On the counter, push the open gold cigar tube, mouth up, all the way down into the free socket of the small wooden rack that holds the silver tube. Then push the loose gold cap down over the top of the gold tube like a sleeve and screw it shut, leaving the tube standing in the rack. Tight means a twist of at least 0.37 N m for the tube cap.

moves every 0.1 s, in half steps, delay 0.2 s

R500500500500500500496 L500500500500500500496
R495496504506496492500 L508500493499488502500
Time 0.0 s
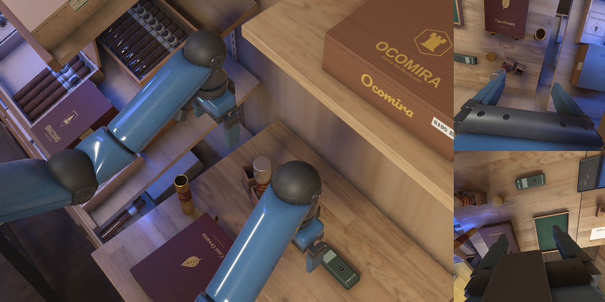C556 R514760369500600500562500422094e468724308 L479751433500600500438500578094e419715386

R487490510519492479490 L522500484499468502491
R482484517527488468500 L535500474498452503500
R477476520536486460486 L544500466498440506494
R470470522541484456500 L549500462499434504500
R468468521543482457494 L549500460500432503494
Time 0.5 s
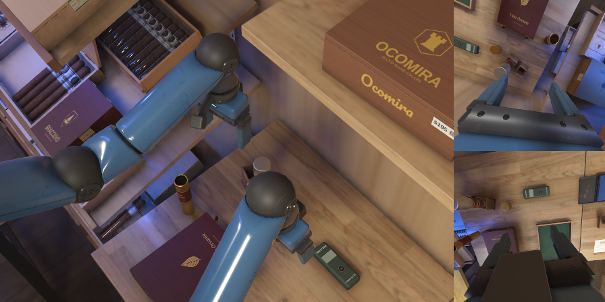C556 R512757372517597516568500427078e462731304 L485752430498600498419499558079e422712385

R467466523545482459500 L547500458500432503500
R464462523548484461496 L548502454500432503494
R464462520544484466500 L548502451504430501500
R468464516540486471497 L546502447506430499495
R470468512535488474500 L542504446504436498500
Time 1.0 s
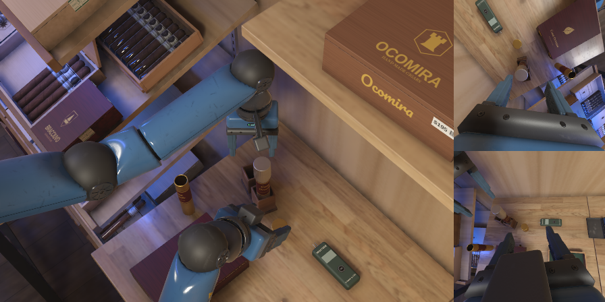C556 R502747378545569557579500438067e445746286 L498752418496600496400496497067e431703381

R475472509529490479500 L536504447504442498497
R482482507520494487500 L531502453505450496500
R493492502 L522502462504460495500
R499498502501498498500 L514502475501476496500
L506502489501490498500
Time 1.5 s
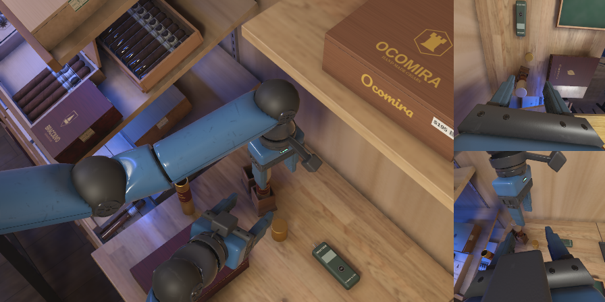C556 R496740381549543576584500445064e436751272 L508753404499600500416499445059e436702373

R500502500500500500500 L501500498500498500500
hold
hold
R500502500 L498502499
R500512500e502512501 L498512499e500512500
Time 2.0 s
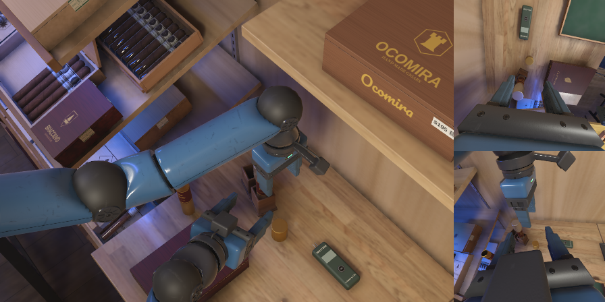C556 R496740381549542576584500446064e436751272 L510753402500600500421500439059e436703371

R500524500e502526501 L500524500e500526500
R500534500e502538501 L500534500e500536500
R500542500e500540500 L502542501e500540500
R500552500e498542496 L500552500e500544500
R500550500e498542496 L500550500e498544499
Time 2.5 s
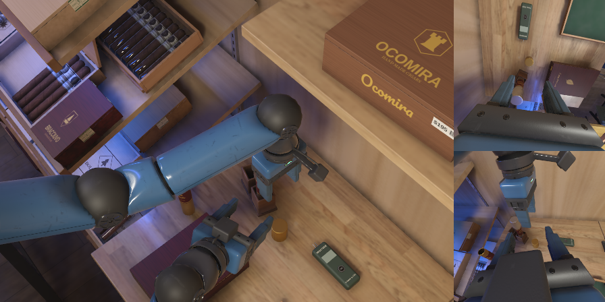C556 R496747381549542576584500446064e436756272 L509760402500600500421500439059e436708371

R498542499e498542499 L498544499e500542500
R498538499e500540500 L498538499e500540500
R500536500e500540500 L500536500e500540500
R500538500e502540501 L500536500e500540500
R500540500e500540500 L500538500e500540500
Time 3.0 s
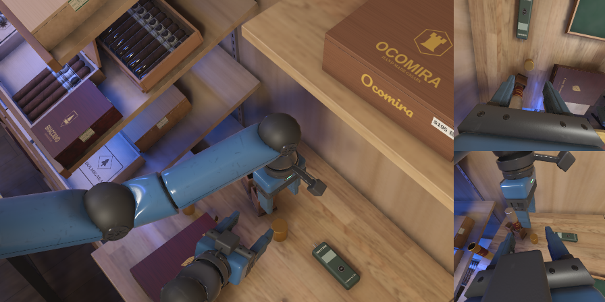C556 R496759381549542576584500446064e436768271 L509772402500600500421500439059e436720371

R500540500e500540500 L500540500e500540500
R498540499e500540500 L500540500e500542500
R498540499e500542500 L500540500e500542500
R500540500e500542500 L498542499e500542500
R500540500e500540500 L498540499e500542500
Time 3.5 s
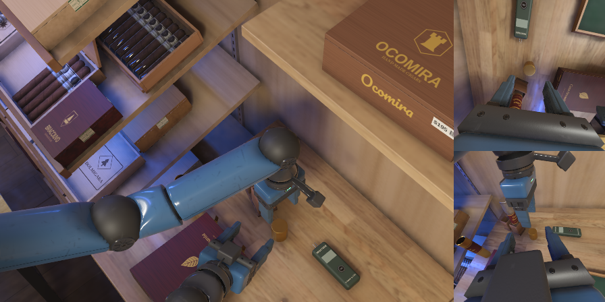C556 R496771381549542576584500446064e436779271 L510784402500600500421500439059e436731371

R500538500e500540500 L500538500e500540500
R500538500e502540501 L500536500e500540500
R500532500e502540504 L500532500e500540500
R498522499e502534504 L500522500e500534500
R498510499e502518504 L500510500e500518500
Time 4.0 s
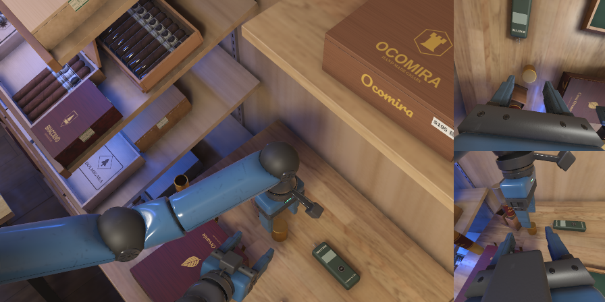C556 R496782381549542576584500446064e436791271 L510795402500600500421500439059e436742371

hold
hold
hold
hold
L500526500
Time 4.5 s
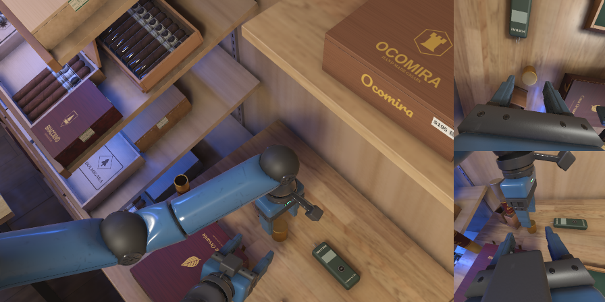C556 R496784381549542576584500446064e436795272 L510797402500600500421500439059e436747371

R500500500 L498548499
L498554499
L500548500
L500538500
L498528499
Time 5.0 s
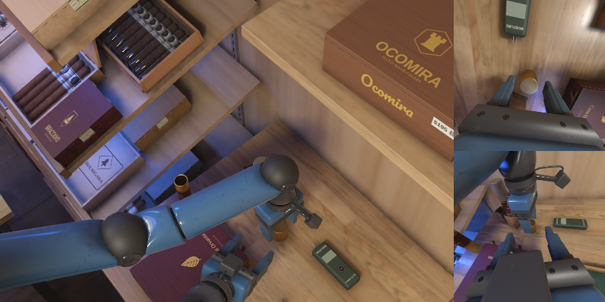C556 R496784381549542576584500446064e436795272 L509807402500600500421500439059e436748371

L498514499
L500504500
hold
R500500500 L500500500500500500468
hold
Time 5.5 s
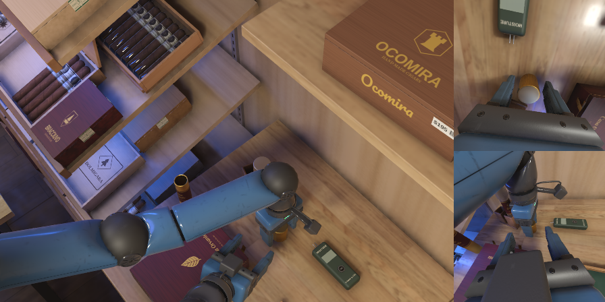C556 R496784381549542576584500446064e436795272 L509812402500600500421500439059e436748371

hold
hold
hold
hold
hold
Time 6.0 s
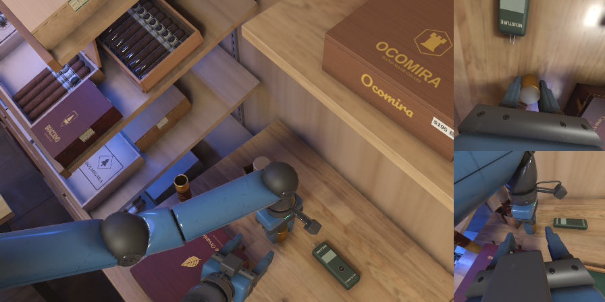C556 R496784381549542576584500446064e436795272 L509812402500600500421500439036e436747371

hold
R500500500 L500470500500498500500
L503438500501494498500
R500500500 L510414503502486497500
R496500502 L514404505504476495500
R475500513 L517398513505466491500
R450500529 L516402525506460489500
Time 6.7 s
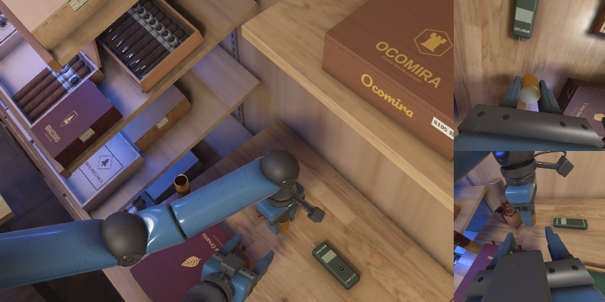C556 R496784381549542576584500446064e436795272 L510800402501600501424502435036e436747371

R429500543500498500500 L512404540506460489500
R417500552 L508408549504462488500
R410500554 L503412558503464487500
R410500554 L498418564503466487500
R411500553 L495420569504470488500
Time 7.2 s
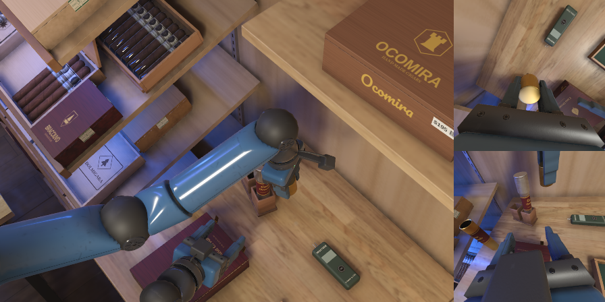C556 R479784391549542576584500446064e434795276 L515771412511599508456512411036e439738374

R414498550 L492422572504472488500
R420500544 L491424574503472487500
R433502541 L489426573503474487500
R454504540 L488428574504474485500
R475508536500500500500 L488430574503476487500
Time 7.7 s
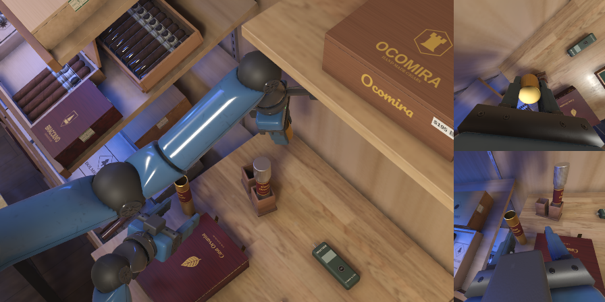C556 R456785405549542576584500446064e429792286 L513749431520597515485518403036e438725384

R488506521 L489436567501478488500
L489442560501480488500
L490454548503484490500
L492462537502488491500
R501500498 L496478522
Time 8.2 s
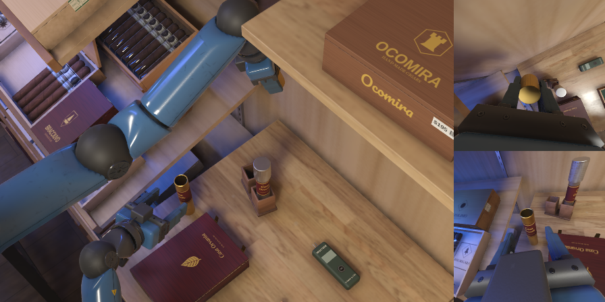C556 R451786411549542576584500446064e426789292 L509732450527594521508520402036e435708393

hold
hold
hold
R512510517502502501500
R523518536
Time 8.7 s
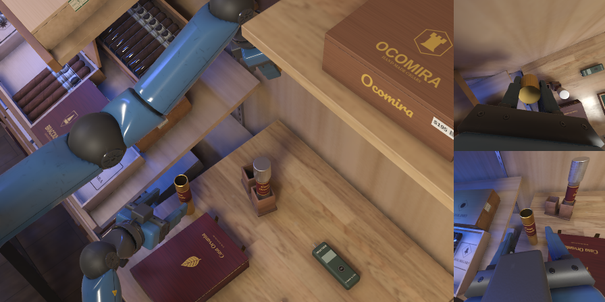C556 R451786411549542576584500446064e426789292 L509728454529593523512520403036e433703395

R527522541
R525520540
R521516532
R514512521
R507506511
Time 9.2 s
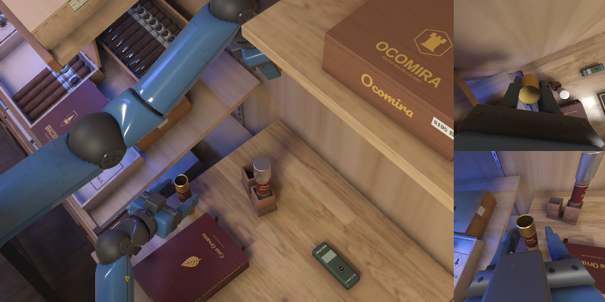C556 R457791421550542576584500445064e428787298 L509728454529593523512520403036e433703395

hold
hold
R498498499499500502460
R498500499499500502460
R500500500500500500460
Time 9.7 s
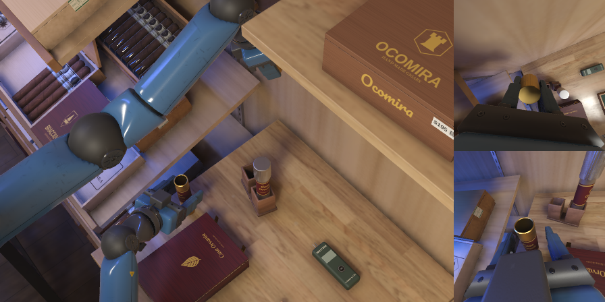C556 R458792423549542576584501445064e429785300 L509728454529593523512520403036e433703395

hold
R500498500500500500464
hold
hold
hold
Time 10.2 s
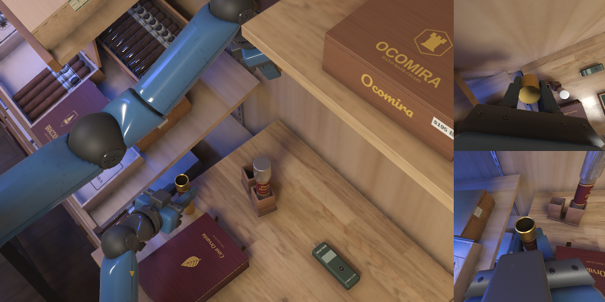C556 R458792423549542576584501445030e429785300 L509728454529593523512520403036e433703395

hold
hold
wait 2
R504468501
R514438505500504500500
R537428514500514500500
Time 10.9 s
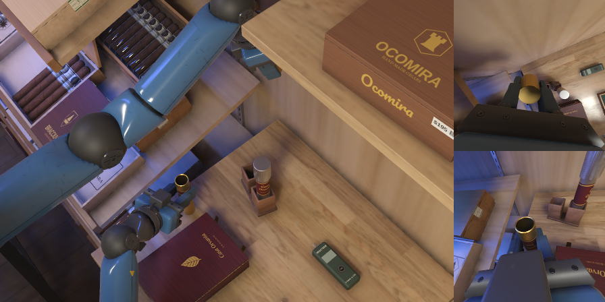C556 R459792423549543576584501445029e429785300 L509728454529593523512520403036e433703395

R563432523501522498500
R584446532500528500500
R597462535500532500500
R598470533500532500500
R592474531500530500500
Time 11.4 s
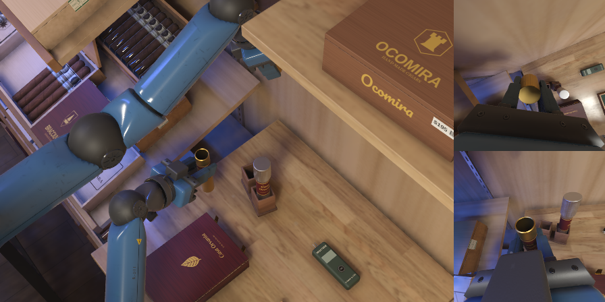C556 R474775429562542566572501431029e432777312 L509728454529593523512520403036e433703395

R582482525500526500500
R568492520500522500500
R546510513502514501500
R522522507502508501500
R509518502
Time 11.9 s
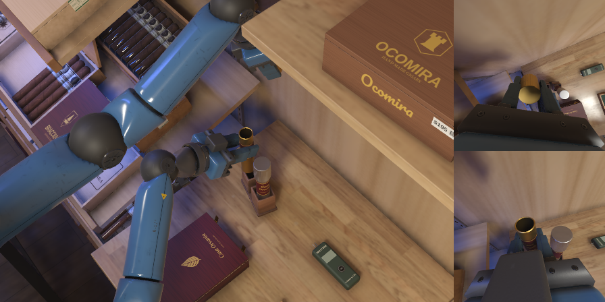C556 R497770436577542548553501415029e439758329 L509728454529593523512520403036e433703395

hold
R498500499
hold
hold
R496504499497500500500
R496508499497498500500
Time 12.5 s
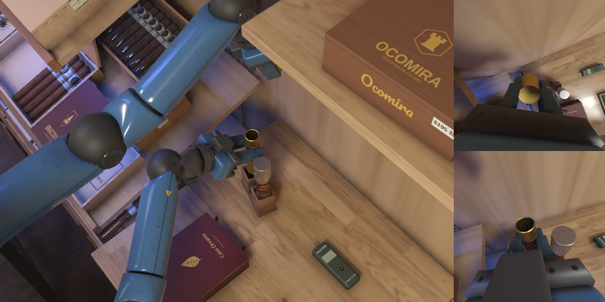C556 R499773437578543547551501414029e441756331 L509728454529593523512520403036e433703395

R496508499
R498508499
R498510499
R500510500
R500510500
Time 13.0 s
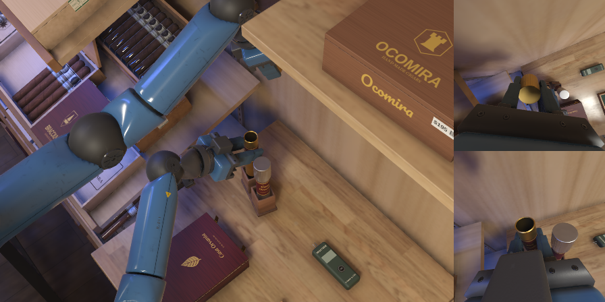C556 R498775437577543547552500414029e440756330 L509728454529593523512520403036e433703395

R498510499
R498506499
hold
R500500500
hold
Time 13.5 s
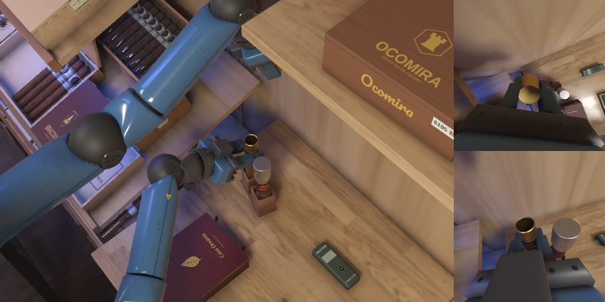C556 R498778437577543547552500414029e440756330 L509728454529593523512520403036e433703395

L498500499
R498508499 L495518491493504499500
R498520499 L489542481484510498500
R500530500 L480564474477514500500
R500534500 L473580469474518505500
R500532500 L471586462473516509500
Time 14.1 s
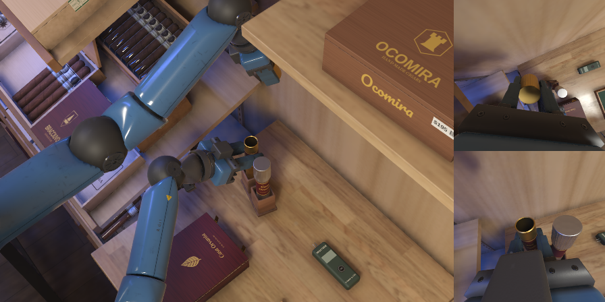C556 R498780436577543547552500414029e440756330 L508733452530594516509514401036e432708396

R498526499 L469586461474510510500
R498520499 L469582461477502513500
R498516499 L470576464479496514500
R500510500 L474566468483492512500
R500510500 L480558477487488510500
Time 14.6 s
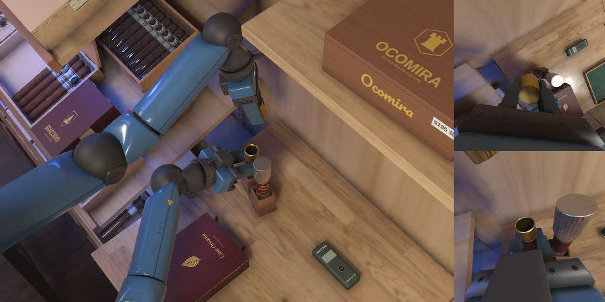C556 R498789437577543547552500414029e440756330 L500756442523597491498491400036e429723398

R501508498499500502500 L488548486491490508500
L495536494495494506500
R501506498 L500522497
hold
L500500500
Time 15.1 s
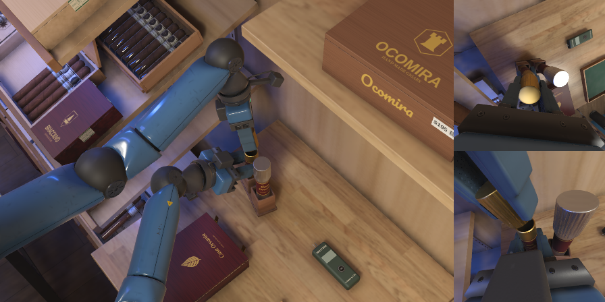C556 R498789437577543547552500414029e440756331 L495770437516597482507480402036e427731397

R500506500
hold
hold
hold
L500504500
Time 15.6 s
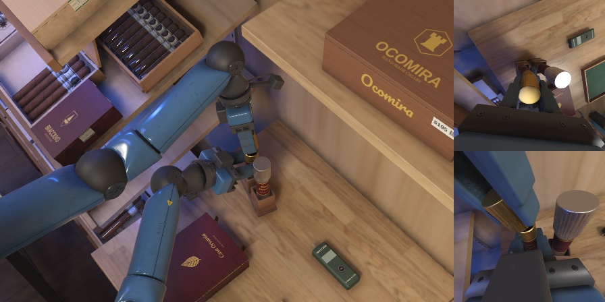C556 R498789437577543547552500414029e440755331 L495772436515597481508480402036e427732396

L500508500
L500508500
L500508500
R501506498 L504506498
L505502496
L505500494
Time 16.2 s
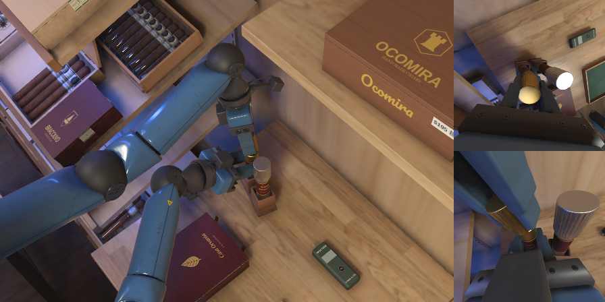C556 R498789437577543547552500414029e440755331 L495773436515597481508480402036e427733396

L505500494502500501500
L505500494506500505500
L505502496509500507500
L505504496513500510500
L502506497514500511500
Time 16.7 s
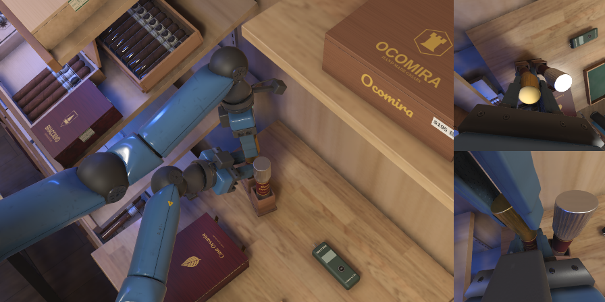C556 R498789436577543547552501414029e440756330 L496774435513598484508483402036e428733395

L501510498513500510500
L500512500511500511500
L502512501508500509500
R500506500 L502510501506500505500
L499506502
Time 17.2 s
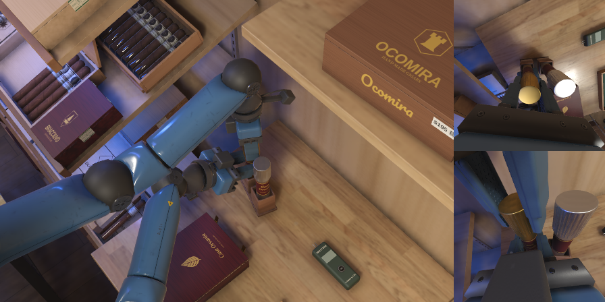C556 R498789436577543547552501414029e440756330 L496775435504600496510496401036e431733391

hold
hold
L502506501502528501500
L502506501502558501500
L499504502502582501500
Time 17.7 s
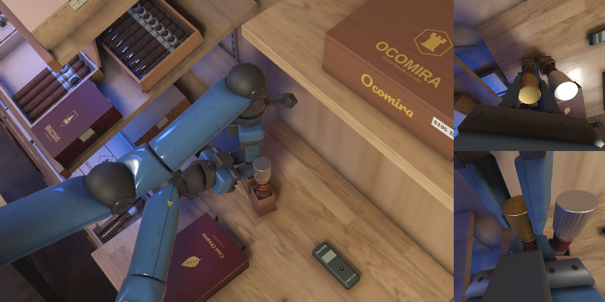C556 R498789436577543547552500414029e440756331 L496776435501600500510500400036e432733390

L500504503500600500500
L500504503500610500500
L500504503503610500500
L500504503503610500500
L500504503501610498500
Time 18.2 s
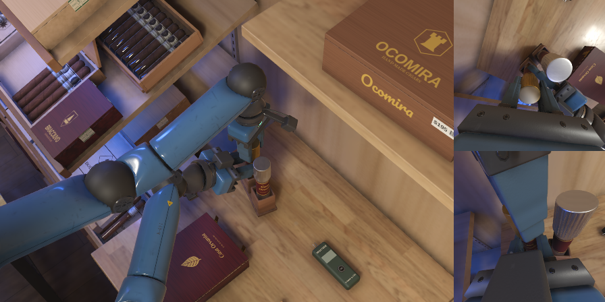C556 R498789436577543547552500414029e440755331 L496776435500600499436499423036e432732390

L502504504501610498500
L502504504501610498500
L503504502502610497500
L503504502502610497500
L503504502501610498500
